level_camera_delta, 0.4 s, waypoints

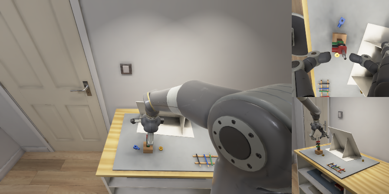R 17 601 445, -6 99 11, -3 -11 99, 42, tips 0 -34 157, 30 107 171, 0 31 160, -30 108 170. Base. Camera 1575, 0 59 81, 100 0 0

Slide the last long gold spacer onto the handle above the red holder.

R500466500500500500501t500500500i500517487m500500500r500516488 B500500501
